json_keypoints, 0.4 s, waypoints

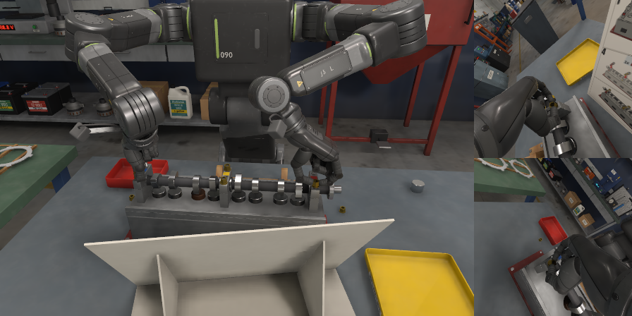R 470 -185 163, -1 0 -100, -86 -51 0, 2, tips 18 34 106, 18 57 108, 6 45 63, -10 42 56, -22 41 51. L 467 206 163, 1 0 -100, 1 -100 0, 3, tips 18 -34 106, 18 -57 108, 7 -45 62, -10 -42 56, -22 -41 51. Base. Camera 1079 128 582, -86 -13 -50, -13 99 -2
{"right": {"points": [470.7, -185.6, 282.9, 479.5, -179.6, 162.8, 460.3, -191.0, 162.9], "thumb": [17.9, 33.9, 106.4], "index": [18.4, 57.4, 107.8], "middle": [6.5, 44.8, 62.6], "ring": [-9.8, 42.2, 55.9], "little": [-21.7, 40.8, 51.3]}, "left": {"points": [465.7, 205.5, 282.5, 466.9, 194.6, 162.5, 466.7, 217.1, 162.6], "thumb": [17.7, -33.7, 106.3], "index": [18.4, -57.4, 107.9], "middle": [6.7, -45.0, 62.4], "ring": [-10.3, -41.9, 56.4], "little": [-21.8, -41.5, 51.0]}, "base": [0.0, 0.0, 0.000]}

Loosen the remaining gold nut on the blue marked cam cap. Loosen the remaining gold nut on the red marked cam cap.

{"right": {"points": [471.6, -183.9, 282.9, 482.8, -181.0, 162.8, 459.7, -187.9, 162.9], "thumb": [17.8, 31.9, 106.3], "index": [18.4, 58.4, 107.8], "ring": [-9.8, 41.3, 55.9], "little": [-21.3, 40.8, 51.4]}, "left": {"points": [466.6, 206.5, 282.4, 463.9, 194.1, 162.4, 469.5, 217.8, 162.3], "thumb": [17.7, -31.7, 106.3], "index": [18.4, -58.4, 108.0], "middle": [6.8, -45.1, 62.4], "ring": [-10.3, -41.1, 56.2], "little": [-21.1, -40.6, 51.5]}, "base": [0.2, 0.1, 0.000]}
